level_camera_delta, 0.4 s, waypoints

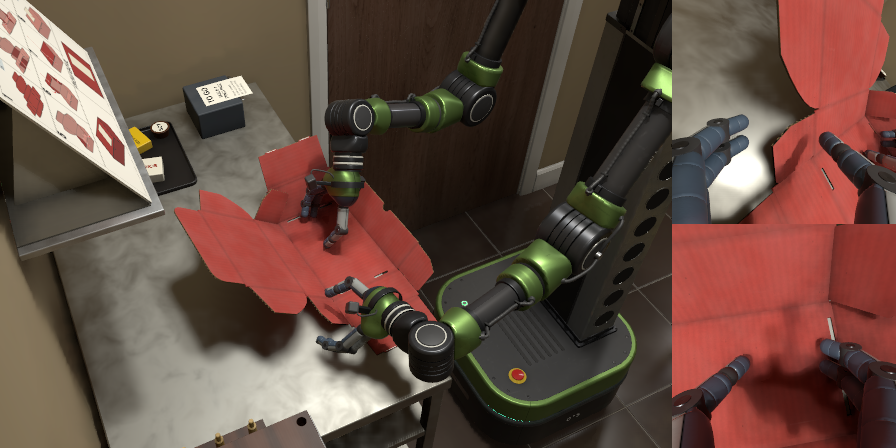R -37 1131 1034, -41 90 -15, -44 -5 90, 71, tips 0 -44 146, 12 44 146, -12 44 147. L -14 1108 791, -75 57 33, 8 -42 91, 72, tips 0 45 146, 12 -44 147, -12 -44 146. Base. Camera 2013, 0 74 68, 100 0 0

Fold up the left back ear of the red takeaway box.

R500512501503501500505t500495500i500500501m500501500 L494502514500500500501t500500500i500501500m500501500 B500500500
